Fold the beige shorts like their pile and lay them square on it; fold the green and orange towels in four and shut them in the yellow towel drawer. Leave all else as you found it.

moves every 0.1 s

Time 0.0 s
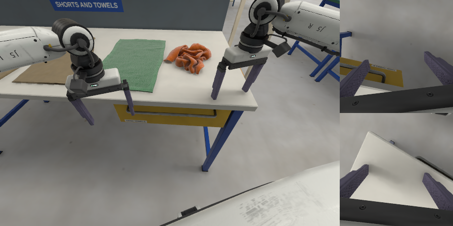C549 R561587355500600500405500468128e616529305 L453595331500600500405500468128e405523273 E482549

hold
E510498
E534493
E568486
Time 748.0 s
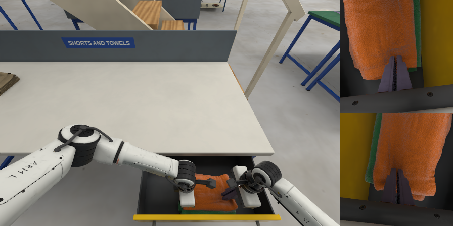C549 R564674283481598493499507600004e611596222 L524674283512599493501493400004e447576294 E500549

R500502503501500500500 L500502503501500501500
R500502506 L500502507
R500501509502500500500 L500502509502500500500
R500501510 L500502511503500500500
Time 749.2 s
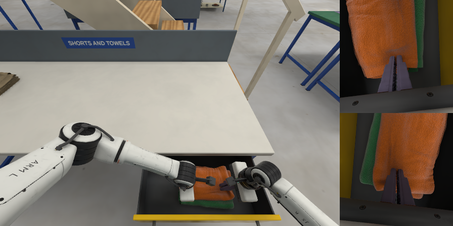C549 R564674293481598508499491600004e611596222 L524674293511599508501508400004e448575295 E500549

R501501510506501500500 L500501510506500500500
R501501510506501500500 L500501511506500500500
R500500510506500500500 L499501510506500500500
R500500510506500499500 L499501510506500500500
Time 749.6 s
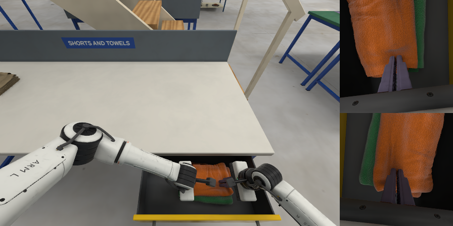C549 R564674297481597517499483598004e611596220 L524674296512598517501517401004e449575295 E500549

R500500509506500499500 L499501510505500501500
R500500509506500500500 L499501510505500501500
R500500509506500500500 L499501510506500500500
R500500510506500500500 L499500510507500500500
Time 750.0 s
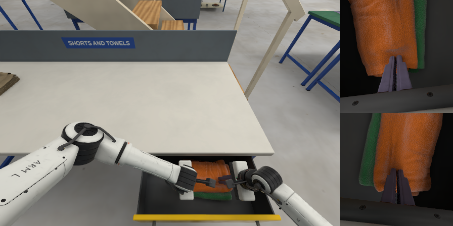C549 R564674301481595525499474597004e611595219 L523674300512596524501525403004e450575295 E500549

R500499510506500500500 L499500510507500500500
R501499509506500500500 L500500509506500500500
R500499509507500500500 L500500509506500500500
R500499509507500500500 L500500510507500500500
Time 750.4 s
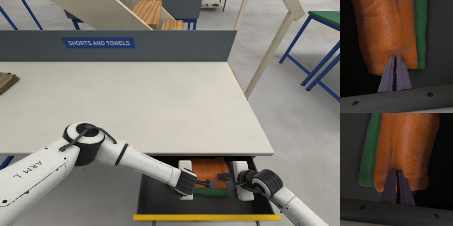C549 R564673304481592534499465594004e610595217 L523673304512594533501533406004e450575294 E500549

R500499509506500500500 L500500510507500500500
R500499509506500500500 L500500509507500500500
R500499509507500500500 L499500509506499500500
R500499508507500500500 L499500509506499500500
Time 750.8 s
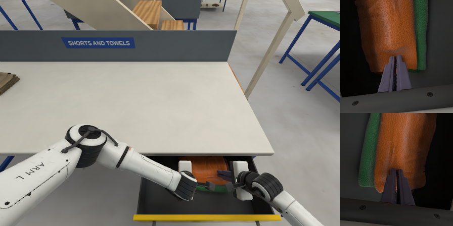C549 R564672308481588542499457590004e610595215 L523673308511590542501542409004e451576294 E500549

R500499508506500500500 L500499510506500501500
R501499509505500500500 L500499509506500501500
R500499509505500500500 L500499509506500500500
R500499508505500500500 L500500509506500500500
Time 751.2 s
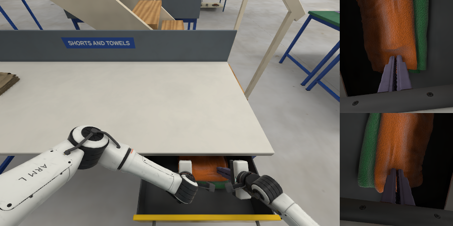C549 R564672312481585549499450586004e609596213 L523672311511586550501550413004e452576293 E500549

R500499504504500500500 L500500506504500500500
R500500502 L500500502
hold
hold
